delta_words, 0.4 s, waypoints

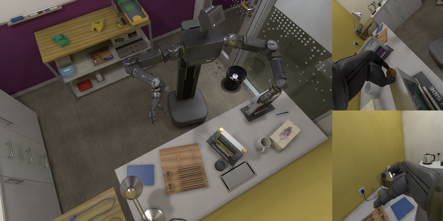R -49 995 431, 46 53 -72, -71 -27 -65, 81, tips 13 -10 103, 18 89 104, 3 90 105, -11 90 102, -24 88 86. L 689 1303 699, 0 100 0, 85 0 53, 12, tips 13 -23 104, 13 -56 105, 5 -38 52, -8 -36 47, -18 -35 43. Base. Camera 2291, -2 90 43, 100 2 0

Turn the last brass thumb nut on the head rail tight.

R right 0 L right 1 down 1 ccw 12 tipright 1 open 4t500503500i500497500m500500501r500500500l501501501 B500500500
